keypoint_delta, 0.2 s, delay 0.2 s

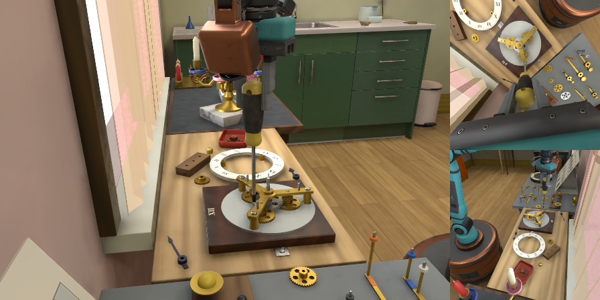R 40 157 562, 0 100 1, 90 0 -44, 31. Camera 417, -1 39 92, 100 3 0

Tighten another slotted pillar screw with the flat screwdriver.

R501508501508499494492499502
